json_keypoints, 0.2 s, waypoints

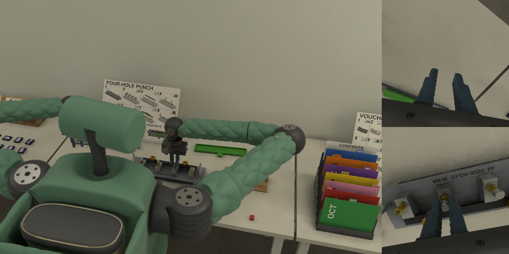R 664 -48 94, 0 0 -100, 0 100 0, 12. L 603 393 171, 0 -1 -100, -34 94 -1, 26. Base. Camera -670 -395 1296, 79 16 -59, 21 -98 2
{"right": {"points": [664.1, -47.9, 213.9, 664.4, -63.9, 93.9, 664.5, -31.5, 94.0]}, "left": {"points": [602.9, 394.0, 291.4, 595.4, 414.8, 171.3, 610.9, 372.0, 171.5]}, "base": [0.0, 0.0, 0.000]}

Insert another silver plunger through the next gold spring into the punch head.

{"right": {"points": [664.1, -48.0, 213.6, 664.5, -58.0, 93.6, 664.6, -37.6, 93.6]}, "left": {"points": [602.6, 394.1, 291.7, 595.1, 414.9, 171.5, 610.6, 372.1, 171.8]}}
